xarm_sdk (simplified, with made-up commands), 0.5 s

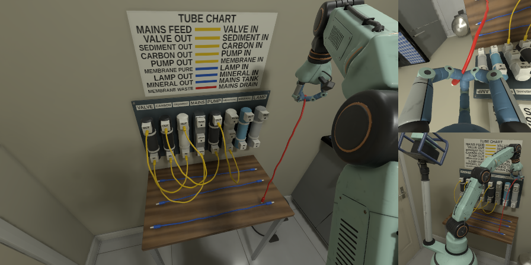R 522 -256 1319, 19 -20 -96, 68 73 -2, 0, tips 0 -11 132, 1 1 132, -7 4 131. Base. Head -8 36. Camera 59 198 1547, 80 -11 -59, -14 -99 0
arm.set_servo_cartesian([521.7, -255.9, 1318.8, -179.0, 16.0, 137.4])
arm.set_gripper_position(0)
arm.move_thumb(0.0, -10.6, 132.4)
arm.move_index(1.5, 0.9, 131.7)
arm.move_middle(-7.4, 4.3, 131.3)
base.move(0.0, 0.0, 0.0)
head.move(-8.1, 36.0)

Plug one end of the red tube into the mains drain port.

arm.set_servo_cartesian([502.7, -195.9, 1313.7, -178.9, 16.0, 155.0])
arm.set_gripper_position(208)
arm.move_thumb(0.0, 15.6, 105.1)
arm.move_index(-30.3, -17.1, 84.3)
arm.move_middle(22.6, -13.6, 90.1)
base.move(0.1, 0.0, 0.0)
head.move(-8.0, 36.0)
